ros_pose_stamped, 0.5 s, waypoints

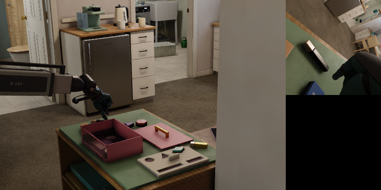R 710 50 885, 30 -26 -92, 67 74 1, 34, tips 15 11 122, 15 84 123, 6 36 87, -9 31 79, -18 32 70. Base. Camera -358 -1411 1554, 63 71 -30, 74 -67 -3
pose: {position: {x: 0.7101, y: 0.0502, z: 0.8854}, orientation: {x: 0.355, y: 0.913, z: -0.069, w: 0.190}}
gripper: {position: 0.0337}
thumb: {thumb_x: 0.0151, thumb_y: 0.0114, thumb_z: 0.1219}
index: {index_x: 0.0154, index_y: 0.0841, index_z: 0.1229}
middle: {middle_x: 0.0064, middle_y: 0.0360, middle_z: 0.0867}
ring: {ring_x: -0.0091, ring_y: 0.0312, ring_z: 0.0786}
little: {little_x: -0.0183, little_y: 0.0319, little_z: 0.0703}
base: {forward: 0.0000, left: 0.0000, turn_left: 0.000}

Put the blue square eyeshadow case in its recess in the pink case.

pose: {position: {x: 0.7112, y: 0.0511, z: 0.8744}, orientation: {x: 0.356, y: 0.913, z: -0.066, w: 0.189}}
gripper: {position: 0.0338}
thumb: {thumb_x: 0.0152, thumb_y: 0.0116, thumb_z: 0.1219}
index: {index_x: 0.0153, index_y: 0.0838, index_z: 0.1231}
middle: {middle_x: 0.0065, middle_y: 0.0358, middle_z: 0.0863}
ring: {ring_x: -0.0088, ring_y: 0.0307, ring_z: 0.0771}
little: {little_x: -0.0179, little_y: 0.0324, little_z: 0.0704}
base: {forward: -0.0001, left: -0.0001, turn_left: 0.000}
